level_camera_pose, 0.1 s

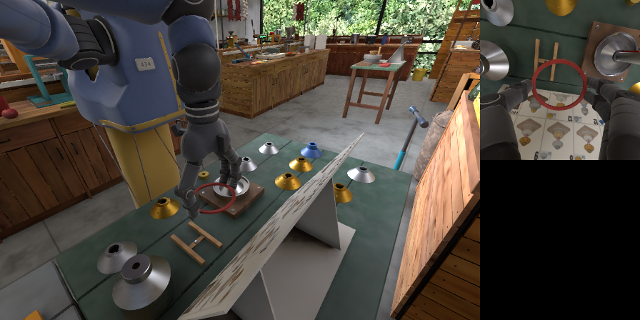R -72 313 375, 0 100 0, 56 0 83, 96, tips 0 -62 177, 15 57 178, -15 56 178. Base. Camera 452, -2 52 86, 100 3 0
R482578344500600500556500583096t500500500i500500500m500500500 B500500500

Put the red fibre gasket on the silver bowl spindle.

R488574354499600500556500583081t500511500i500491500m500493500
